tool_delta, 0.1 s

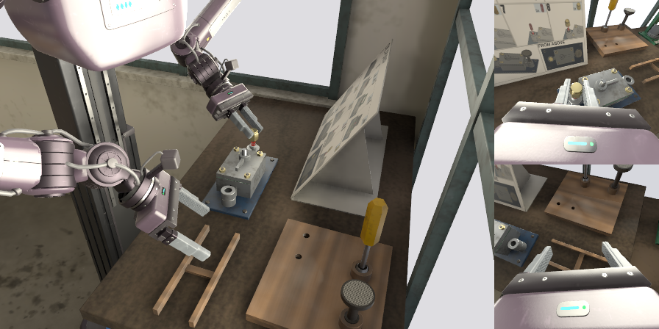R -81 526 511, 68 73 6, 9 0 -100, 98. L 15 539 868, 62 51 -59, -69 0 -72, 23. Base. Camera 1463, 0 60 80, 100 0 0

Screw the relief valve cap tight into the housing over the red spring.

R500500500 L490500506501500499494 B500500500
